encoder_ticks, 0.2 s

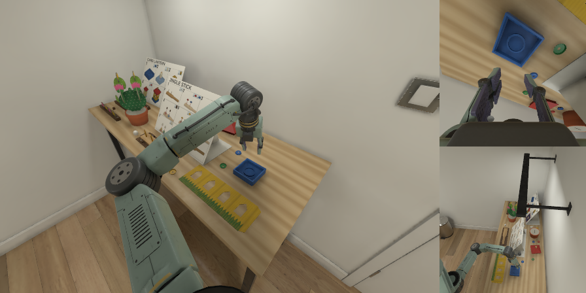R joints -41 86 68 104 -83 -94 133, 773 -122 121, 28 -21 -94, 27 95 -13, 46. Torso joints 602. Base. Camera 242 0 544, 78 0 -62, 0 -100 0
1587,3031,2818,3229,1105,980,3567,46,602,0,0,2048

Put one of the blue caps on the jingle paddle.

1641,3042,2859,3085,1118,969,3565,46,604,0,0,2048
